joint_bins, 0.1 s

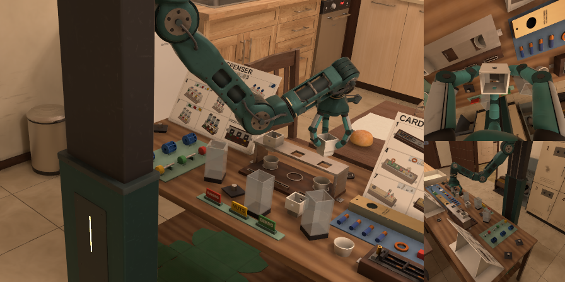R joints 33 35 86 38 -103 124, 525 -211 213, -2 -1 -100, -78 -62 2, 51, tips 0 -35 152, 31 18 152, -26 15 151. Torso joints 725. Base. Camera -810 -867 883, 70 57 -43, 65 -76 6

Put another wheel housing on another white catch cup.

124 137 101 130 134 105 62 128 128 128 128 128 128 128 128 128 128 128 128 128
